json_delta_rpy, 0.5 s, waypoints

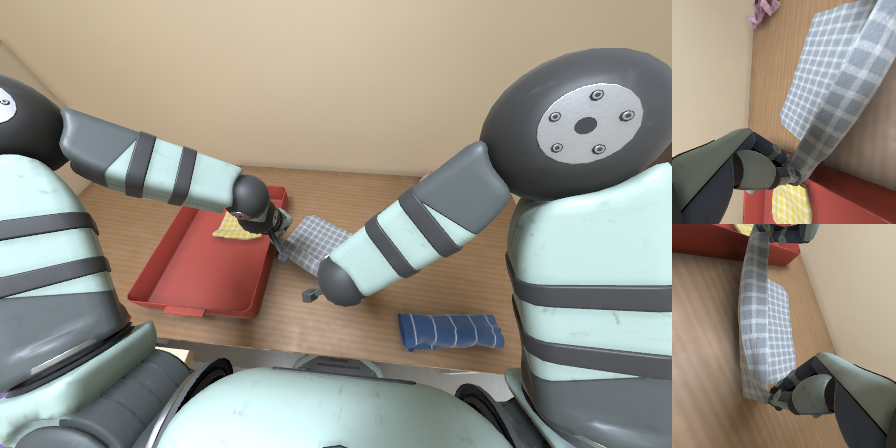R 318 -27 122, -21 -25 -94, 97 9 -24, 0, tips 13 37 105, 16 45 106, 4 35 103, -8 36 47. L 428 199 123, -6 44 -90, -87 41 26, 0, tips 14 -35 106, 20 -45 106, 5 -38 105, -8 -36 47. Base. Head 5 55. Camera 126 8 638, 57 5 -82, 9 -100 0

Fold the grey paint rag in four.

{"right": {"position": {"x": -6.1, "y": 2.3, "z": -4.9}, "rotation": {"roll": -0.1, "pitch": 0.0, "yaw": 0.0}, "thumb": {"thumb_x": 2.3, "thumb_y": 21.5, "thumb_z": -10.1}, "index": {"index_x": 0.1, "index_y": -13.7, "index_z": -5.8}, "middle": {"middle_x": -0.7, "middle_y": -5.0, "middle_z": -3.8}, "ring": {"ring_x": 0.0, "ring_y": -0.7, "ring_z": 0.6}}, "left": {"position": {"x": -6.0, "y": 2.2, "z": -4.8}, "grip": 0.01, "thumb": {"thumb_x": 1.7, "thumb_y": -23.8, "thumb_z": -10.3}, "index": {"index_x": -3.6, "index_y": 16.3, "index_z": -7.1}, "middle": {"middle_x": -1.4, "middle_y": 9.7, "middle_z": -6.2}, "ring": {"ring_x": 0.0, "ring_y": 0.0, "ring_z": -0.1}}, "base": {"forward": 0.0, "left": 0.1, "turn_left": 0.0}}
